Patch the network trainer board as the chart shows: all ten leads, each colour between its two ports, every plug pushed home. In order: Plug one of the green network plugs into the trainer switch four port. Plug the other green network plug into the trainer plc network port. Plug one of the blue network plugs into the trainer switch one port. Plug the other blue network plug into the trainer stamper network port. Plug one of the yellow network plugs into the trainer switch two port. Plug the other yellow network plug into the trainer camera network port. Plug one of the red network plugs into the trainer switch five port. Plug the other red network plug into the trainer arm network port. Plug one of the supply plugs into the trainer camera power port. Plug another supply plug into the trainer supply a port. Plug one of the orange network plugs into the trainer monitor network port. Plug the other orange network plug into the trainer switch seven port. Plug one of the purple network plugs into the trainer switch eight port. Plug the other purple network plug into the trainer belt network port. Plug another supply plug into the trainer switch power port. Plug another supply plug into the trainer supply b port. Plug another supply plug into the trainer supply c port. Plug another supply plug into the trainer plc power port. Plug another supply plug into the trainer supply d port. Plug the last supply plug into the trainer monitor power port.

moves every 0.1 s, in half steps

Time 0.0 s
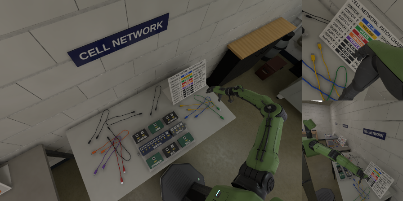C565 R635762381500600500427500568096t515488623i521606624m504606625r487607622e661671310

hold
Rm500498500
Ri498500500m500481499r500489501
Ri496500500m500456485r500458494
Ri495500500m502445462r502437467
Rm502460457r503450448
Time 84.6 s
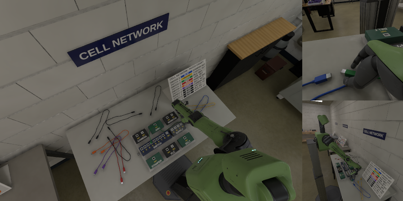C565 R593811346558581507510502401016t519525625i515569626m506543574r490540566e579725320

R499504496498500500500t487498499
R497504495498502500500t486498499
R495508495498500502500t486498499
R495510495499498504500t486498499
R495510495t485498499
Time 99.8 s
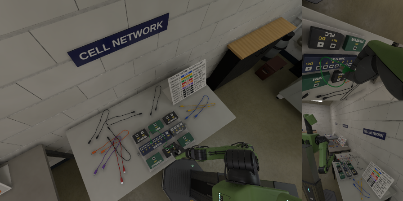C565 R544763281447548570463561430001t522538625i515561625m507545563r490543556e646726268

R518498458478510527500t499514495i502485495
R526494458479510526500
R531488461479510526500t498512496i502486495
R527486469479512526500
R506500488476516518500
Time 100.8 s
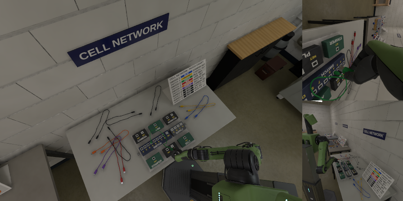C565 R543769277453564561429514431001t522538624i515561625m507545563r490543556e653721267

R484540522481516502500
R486556518491510502500
R491560512500504503500
R493556508504500502500
R498550504504500502500
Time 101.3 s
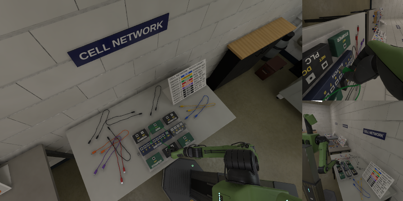C565 R540784281456566561424509435001t522538624i515561625m507545563r490543556e648725268

R500544503
R501536502503500500500
R500530500
R502524499
R502518499
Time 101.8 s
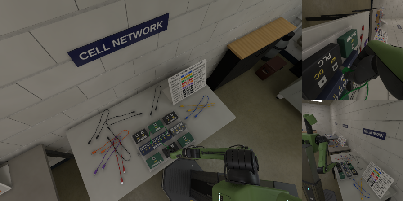C565 R540793281456565562424510436001t522538624i515561625m507545563r490543556e645728264

hold
R500502500
hold
hold
hold
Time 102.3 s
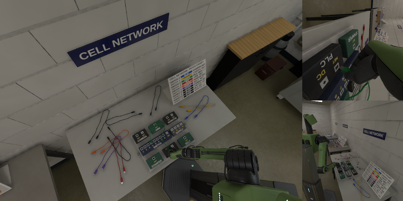C565 R540793281456565562424510436001t522538624i515561625m507545563r490543556e645728264

R500500500500500500500
hold
R499504498
R499510498
R500512500
R500510500
R500508500
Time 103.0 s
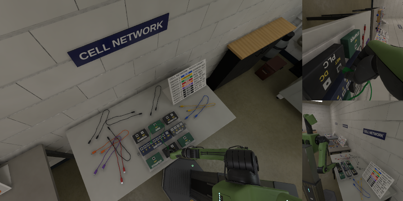C565 R540796281456565562424510436001t522538624i515561625m507545563r490543556e644729263

R500506500
R500504500500500500500
hold
Ri502486495
hold
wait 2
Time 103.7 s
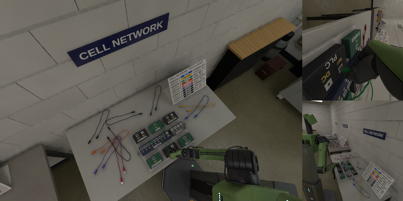C565 R540797281456564563424510436001t522538624i515561625m507545563r490543556e644729262

R500502497
R499502496502500499500
R498502494
Rt499516494i503483494
Rt499519492i503480492
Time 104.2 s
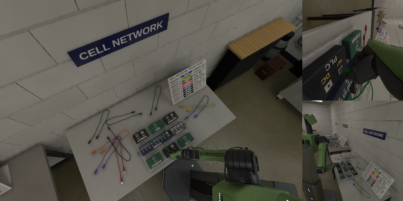C565 R540797280456564563424511436001t521537625i515561625m507545563r490543556e643730261

Rt500522491i504477491
Rt501525489i505475489
Rt501528487i506471486
R500504500t502531484i507469484
R503508500t501532484i507468484
R504512502
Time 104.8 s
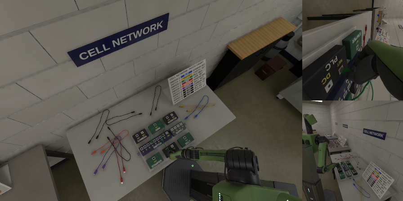C565 R540797281456564563424510436000t522538624i516560625m507545563r490543556e643730261

R505514504
R505514504
R508516504
R508518504
R509520506
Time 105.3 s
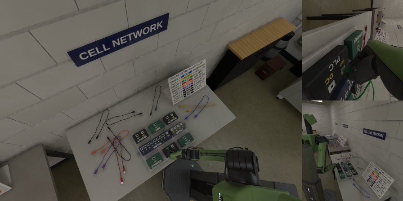C565 R540799281455563563424510436000t521538624i515561625m507545563r490543556e643730261

R508522507
R506522505t499533483
R504518505t499531484
hold
hold
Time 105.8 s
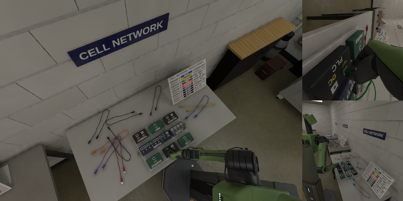C565 R540800281455564563424510436000t519540624i515562625m507545563r490543556e643730261

hold
hold
R505512504
R502512503
hold
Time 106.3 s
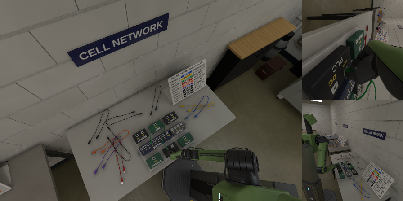C565 R540800281456564563423510436000t519540624i515562625m507545563r490543556e642730261

hold
R501504502
R500498500
R497496500
hold
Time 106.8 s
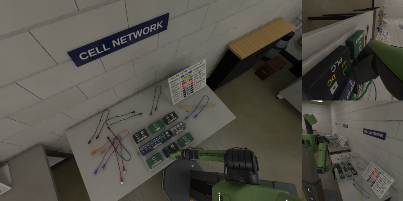C565 R540800281457564563424511436000t520539624i515562625m507545563r490543556e642731260

R500500500t500525488i505473488m500500499
R503504500t498517493i503481493r500501499
Rt498514495i503484495
R500500500t498511496i502487496
Rt500504499i501495499r500499501
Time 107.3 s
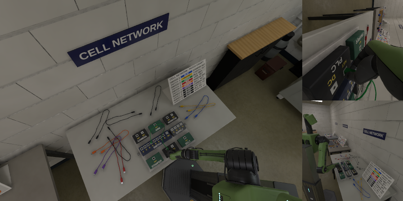C565 R540800280456564563424511436001t520538624i515563626m507545562r490544555e642730260

Rt501500500i500501500
Rt500498500i500502500
Rt500497500i500503500
Rt500497500
Ri500502500
Rt498495500i500499500m500499505r500499504
